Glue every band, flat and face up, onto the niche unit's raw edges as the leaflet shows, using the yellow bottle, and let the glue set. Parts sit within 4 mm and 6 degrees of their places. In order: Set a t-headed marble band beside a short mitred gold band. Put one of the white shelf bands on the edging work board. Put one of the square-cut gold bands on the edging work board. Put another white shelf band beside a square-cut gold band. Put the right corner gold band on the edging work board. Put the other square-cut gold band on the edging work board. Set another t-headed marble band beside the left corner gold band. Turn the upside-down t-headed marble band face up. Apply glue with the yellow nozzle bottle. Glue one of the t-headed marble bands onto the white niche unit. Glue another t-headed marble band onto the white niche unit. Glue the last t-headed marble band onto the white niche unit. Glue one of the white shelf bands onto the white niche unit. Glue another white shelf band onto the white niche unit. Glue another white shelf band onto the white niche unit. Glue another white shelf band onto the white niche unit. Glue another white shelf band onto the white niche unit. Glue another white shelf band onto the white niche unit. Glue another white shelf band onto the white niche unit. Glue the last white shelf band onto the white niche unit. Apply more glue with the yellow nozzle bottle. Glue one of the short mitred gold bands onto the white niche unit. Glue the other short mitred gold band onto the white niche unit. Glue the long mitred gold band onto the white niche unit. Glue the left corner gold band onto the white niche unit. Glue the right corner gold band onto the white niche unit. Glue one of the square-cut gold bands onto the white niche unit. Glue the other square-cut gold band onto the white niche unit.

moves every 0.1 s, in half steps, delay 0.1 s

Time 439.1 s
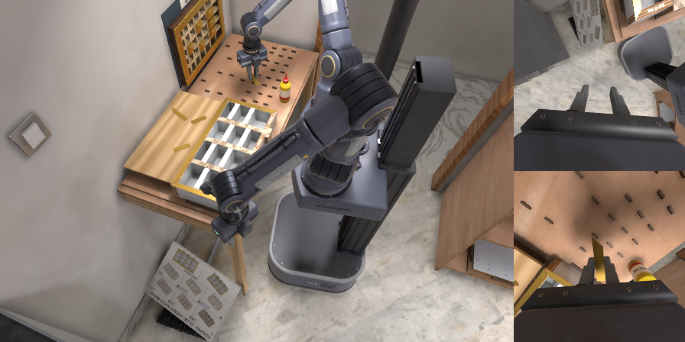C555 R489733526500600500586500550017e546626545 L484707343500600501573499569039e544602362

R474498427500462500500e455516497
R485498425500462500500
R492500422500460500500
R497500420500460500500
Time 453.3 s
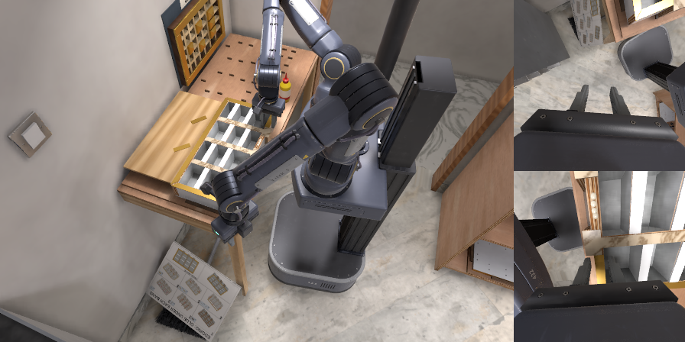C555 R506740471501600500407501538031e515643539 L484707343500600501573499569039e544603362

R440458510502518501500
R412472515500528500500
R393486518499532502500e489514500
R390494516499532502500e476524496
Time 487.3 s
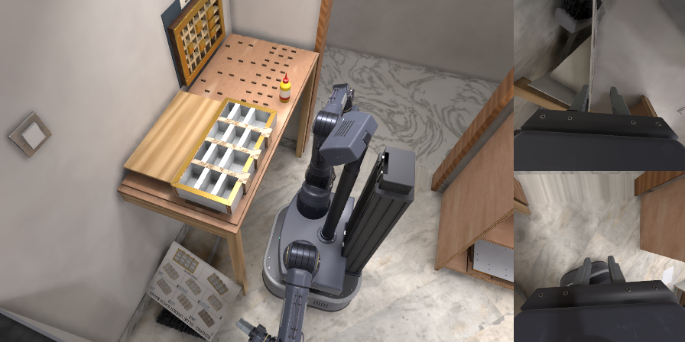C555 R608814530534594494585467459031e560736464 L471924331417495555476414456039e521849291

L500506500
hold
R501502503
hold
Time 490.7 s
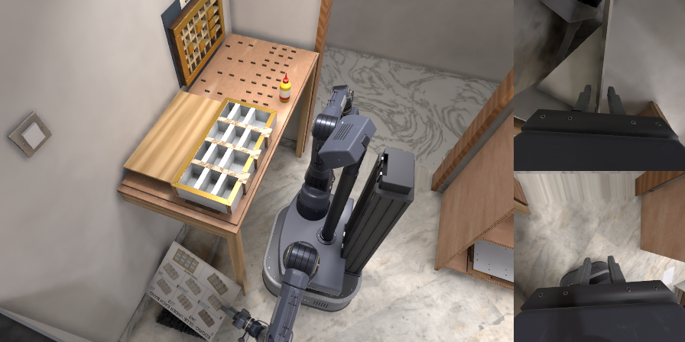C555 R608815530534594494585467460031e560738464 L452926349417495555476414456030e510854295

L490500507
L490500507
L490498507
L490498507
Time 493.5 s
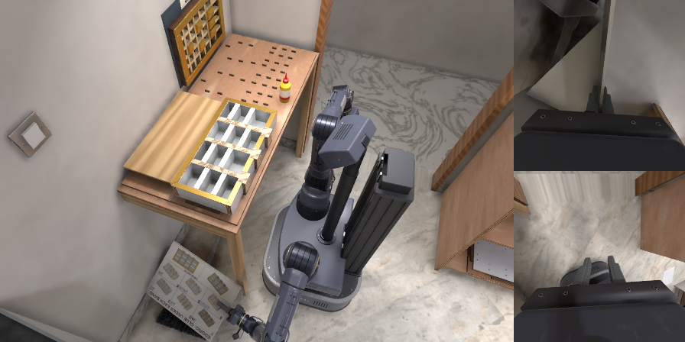C555 R608815530534594494585467460031e560738464 L446925353417495555476413456003e507855297

L504484495
L505476494
L504470491
L504466486
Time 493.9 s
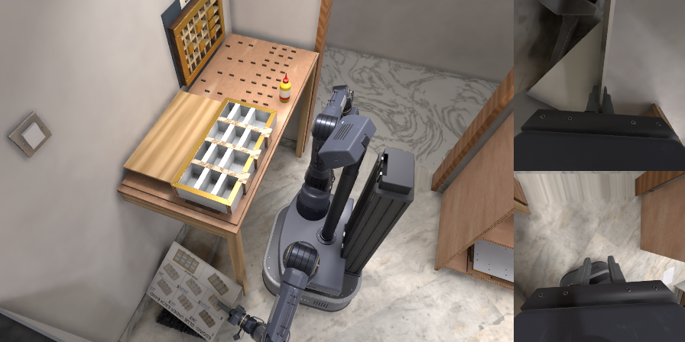C555 R608815530534594494585467460031e560738464 L447922352417496555475413457003e507850295

L503470488
L502482495503500503500
hold
hold
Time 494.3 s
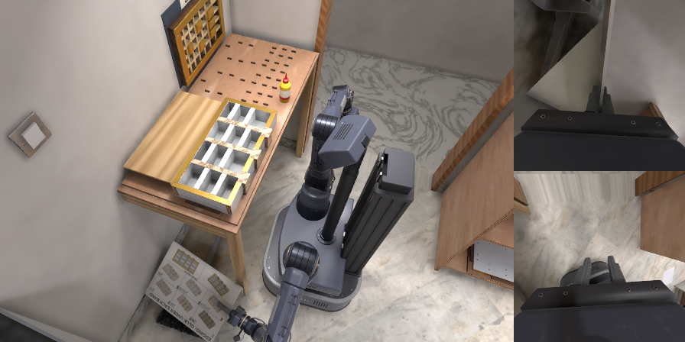C555 R608815530534594494585467460031e560738464 L447918350417496555475413457003e508847294

L500496500503500503500
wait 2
L503490488
L509480475503498503500
L511472461501492503500e513468486
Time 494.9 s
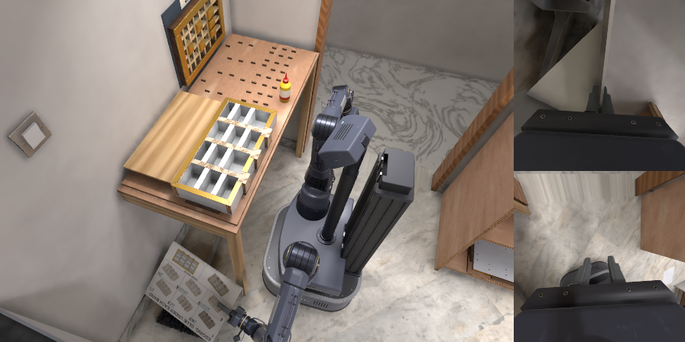C555 R608815530534594494585467460031e560738464 L448917349417495555476414456003e509845293

L510468454499488502500
L506468448497486501500
L504468447497486501500
L501468445497484501500
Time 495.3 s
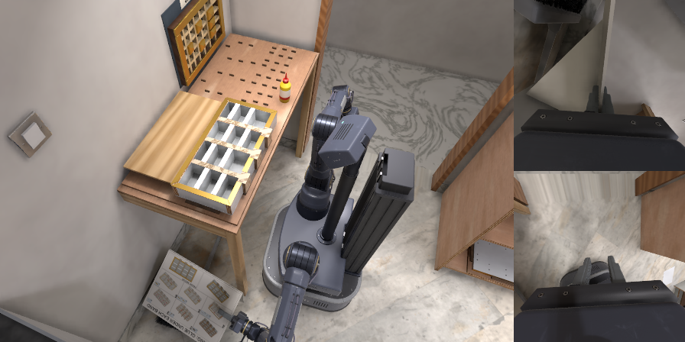C555 R608815530534594494585467460031e560738464 L449912340413497549478413456003e512839290

L499468445499484502500
L497472453500488500500
L498476460499490502500
L499486478
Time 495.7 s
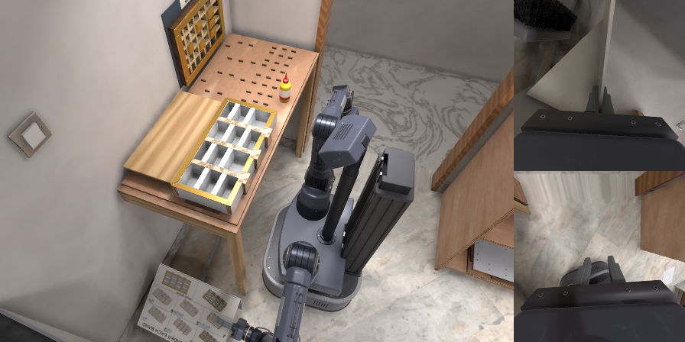C555 R608815530534594494585467460031e560738464 L449906329408500539482412456003e516831287

L501492492501498503500
L500496500
hold
hold
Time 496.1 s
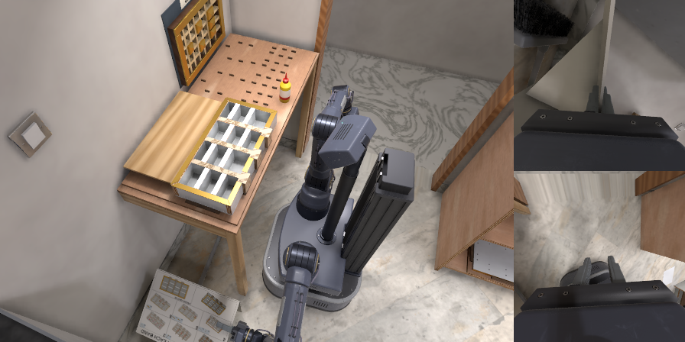C555 R608815530534594494585467459031e560738464 L449905326407501537482412456003e517829287

R500496500 L499494502
R500490500e500492500 L500488500e500490500
R502484501e500482500 L500480500e500482500
R502478501e499474502 L500472500e500476500
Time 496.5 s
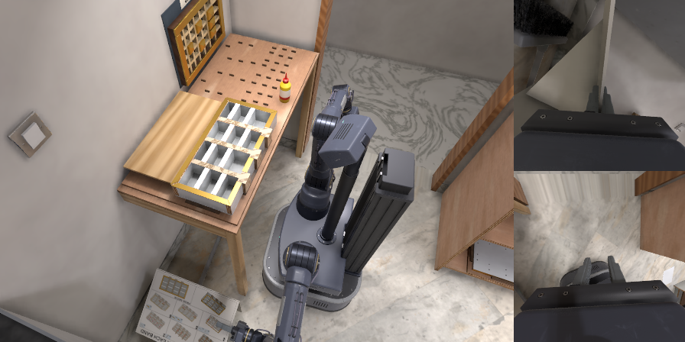C555 R608813530534594494585467459031e560736464 L449903326407501537482412456003e517827287

R500472500e500468500 L501466503e503470499
R500464500e500462500 L502460501e503464499
R502458501e500458500 L500454500e503458499
R502452501e500458500 L500448500e503454499
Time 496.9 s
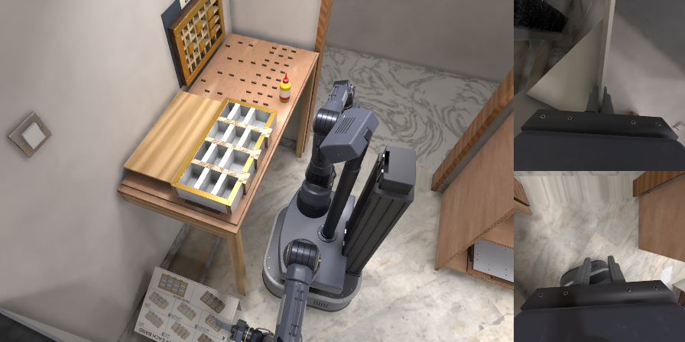C555 R608807529534594494585467460031e560731464 L449896326407501537482412456003e517822287

R501448503e499458497 L499446502e503450499
R499452502e501458498 L500450500e503454499
R500456500e501458498 L500452500e503456499
R502458501e500458500 L500454500e503460499
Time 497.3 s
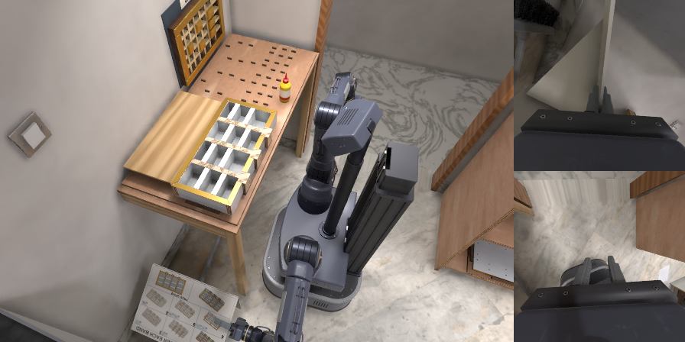C555 R607796530534594494585467460031e560722464 L449886326407501537482412456003e517811287

R502458501e500458500 L500454500e503458499
R500462500e499458502 L500458500e502462501
R500460500e500456500 L500456500e502460501
R502458501e500456500 L501454503e502458501
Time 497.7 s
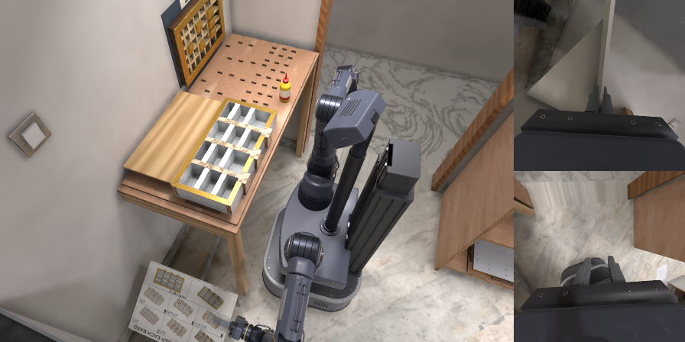C555 R608787530534594494585467460031e560713464 L449877326407501537482412456003e517802287

R502456501e500458500 L501454503e503458499
R502456501e500458500 L499454502e503458499
R500458500e500458500 L500456500e503460499
R500462500e500458500 L500458500e502462501
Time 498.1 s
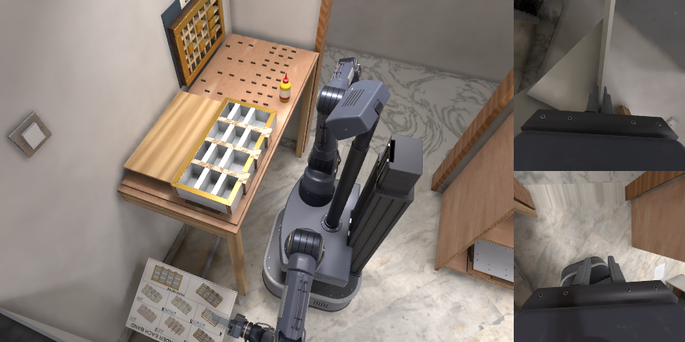C555 R608777529534594494585467460031e560701463 L449867326407501537482412456003e517791287

R501458503e500456500 L500454500e502458501
R501458503e500456500 L500454500e502458501
R502456501e500458500 L502452501e503456499
R500456500e500458500 L502452501e503458499
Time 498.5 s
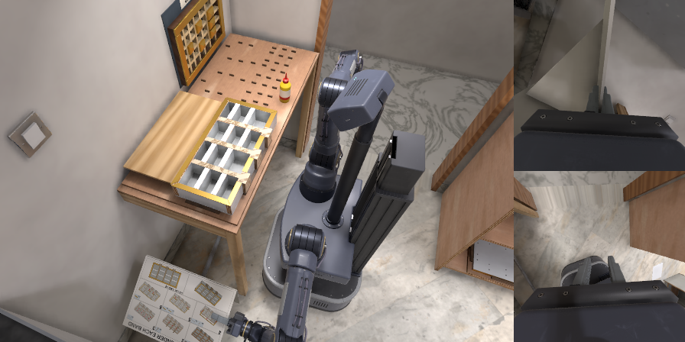C555 R608769530534594494585467460031e560695464 L449859326407501537482412456003e517784287

R502458501e500458500 L500454500e503458499
R501460503e500458500 L499456502e502460501
R502462501e500460500 L499458502e502462501
R500460500e500458500 L499458502e502462501
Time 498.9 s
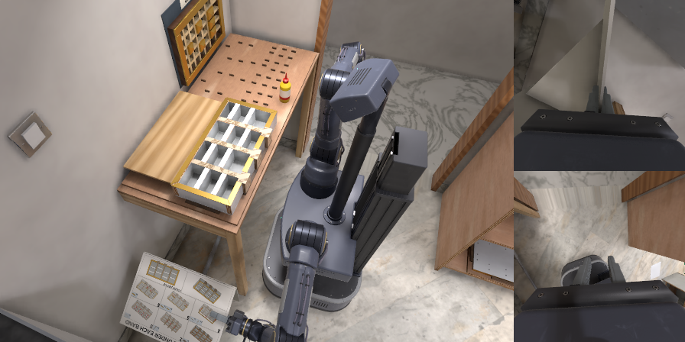C555 R608760530534594494585467460031e560686464 L449850326407501537482412456003e517775287

R500458500e500458500 L500456500e503460499
R501460503e500458500 L502456501e503460499
R501458503e500458500 L502452501e503458499
R502460501e500456500 L502454501e502458501
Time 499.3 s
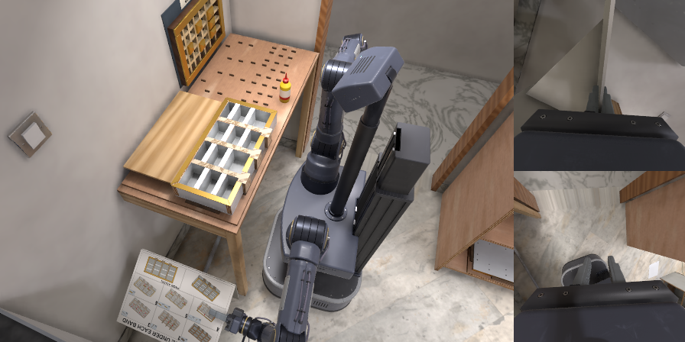C555 R608752530534594494585467460031e560677463 L449841326407501537482412456003e517767287

R502456501e500458500 L500454500e502458501
R502458501e500458500 L499456502e502460501
R502460501e500458500 L499458502e502462501
R500458500e500456500 L500454500e503460499
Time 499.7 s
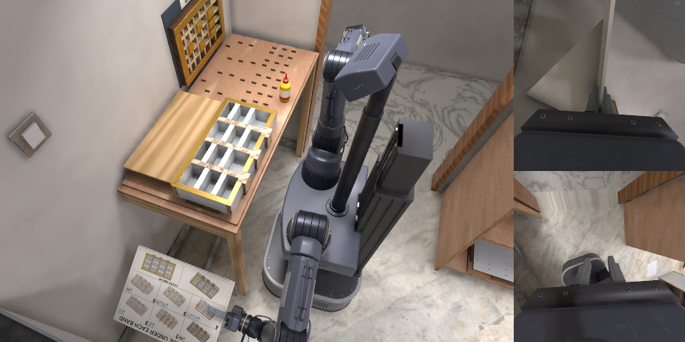C555 R608743530534594494585467460031e560668464 L449832326407501537482412456003e517758287

R500456500e500456500 L500452500e503456499
R501456503e500458500 L502452501e503456499
R501460503e500458500 L501456503e502460501
R502458501e500458500 L500454500e502458501
